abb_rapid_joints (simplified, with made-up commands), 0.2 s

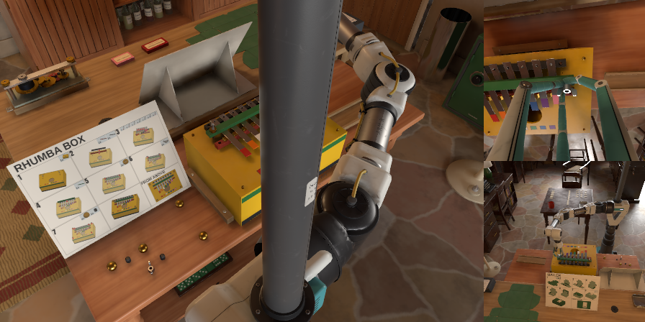R joints 100 71 -85 59 -92 100 -63, 552 -594 963, 0 4 -100, -63 -77 -3, 0, tips 0 -3 197, 7 -1 197, -6 -3 196. Torso joints 293. Base. Camera -110 170 1759, 49 -44 -76, -66 -75 0
MoveAbsJ [100.3,71.1,-85.0,58.7,-92.0,99.9,-63.0], v10, fine, tool0;
g_MoveTo 0.0;
Set_thumb [0.0,-2.6,196.6];
Set_index [6.6,-1.2,196.6];
Set_middle [-6.0,-3.1,196.0];
Set_torso [293.2];
Set_base [0.0,0.0,0.0];

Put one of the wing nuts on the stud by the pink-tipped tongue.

MoveAbsJ [100.3,71.3,-85.0,58.6,-92.0,100.0,-63.1], v20, fine, tool0;
g_MoveTo 0.9;
Set_thumb [0.0,-9.5,199.6];
Set_index [6.1,3.8,199.6];
Set_middle [-6.0,3.4,199.5];
Set_base [0.1,-0.1,0.0];
